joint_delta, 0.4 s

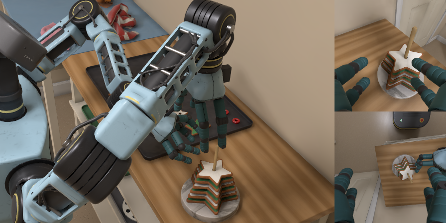R joints -17 145 50 75 140 -115 -60, 398 -259 370, 0 0 -100, 0 100 0, 112, tips 19 -66 131, 19 66 131, -19 66 131, -19 -66 131. L joints 122 16 -105 116 -125 58 1, 475 -106 156, 72 -42 -56, -50 -86 1, 64, tips 19 39 125, 19 -41 127, -19 -41 127, -19 42 128. Torso joints 553. Base. Camera 73 -852 912, 31 73 -61, 93 -37 4

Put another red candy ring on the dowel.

R500500500500500499500500 L479629437471561444386466t500482484i500519482m500518481r500480481 B500500500
